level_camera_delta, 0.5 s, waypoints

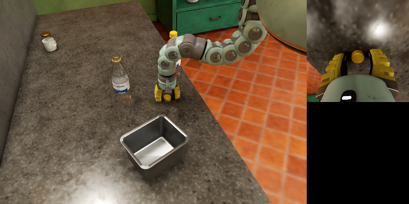R 23 636 711, 0 100 0, -99 0 -17, 50. Camera 1420, -4 68 73, 100 5 0

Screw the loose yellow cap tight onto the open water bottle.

R500500500500500500450
